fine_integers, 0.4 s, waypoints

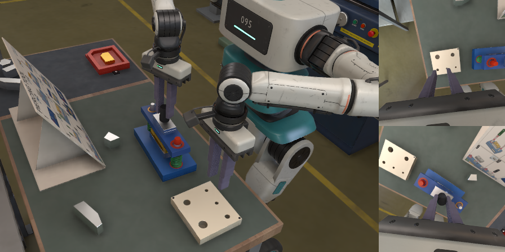R 431 44 1009, 0 0 -100, 36 -93 0, 26. L 440 320 1008, 0 0 -100, 0 -100 0, 33. Base. Camera 830 757 1634, -43 -64 -64, -85 52 7
43120,4374,100909,30867,5829,9,2591,44007,32021,100833,31398,33,27,3288,0,0,0

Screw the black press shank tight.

43121,4377,100805,30374,-8019,3,0,44011,32024,100842,31395,36,28,3288,11,-9,-3
